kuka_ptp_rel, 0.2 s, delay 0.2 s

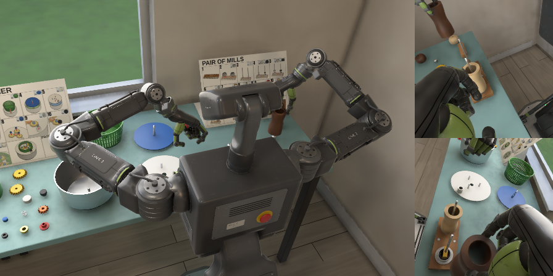R joints 94 81 -69 104 131 -93 -32, 338 -319 269, -23 8 -97, 35 94 -1, 30, tips 16 16 124, 16 76 125, 6 45 62, -10 42 56, -22 42 51. L joints 92 40 -79 114 126 -70 -12, 302 31 218, -38 1 -92, 3 100 0, 24, tips 17 -19 107, 17 -74 108, 7 -44 74, -10 -41 66, -21 -39 60. Torso joints 367. Base. Camera -544 343 1079, 68 -30 -67, -35 -94 6

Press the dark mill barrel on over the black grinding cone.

R: PTP_REL {A1 0.27, A2 -0.59, A3 0.89, A4 3.57, A5 0.24, A6 2.04, A7 3.79}
R: GRIP(14.1)
L: PTP_REL {A1 0.01, A2 -0.05, A3 -0.01, A4 -0.04, A5 -0.01, A6 0.00, A7 0.01}
